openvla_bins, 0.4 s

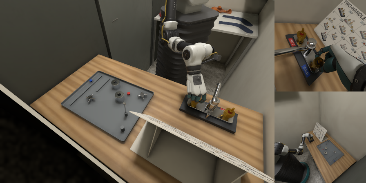R 293 36 622, 16 63 76, 4 76 -65, 12, tips -3 27 125, 33 64 126, 6 44 70, -10 40 63, -22 40 57. Base. Camera 589, -4 -65 -76

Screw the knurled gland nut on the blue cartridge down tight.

128 128 128 128 128 128 7 133 126 127 124 131 127 128 128 128 128 128 128 128 128 128 128 128 128
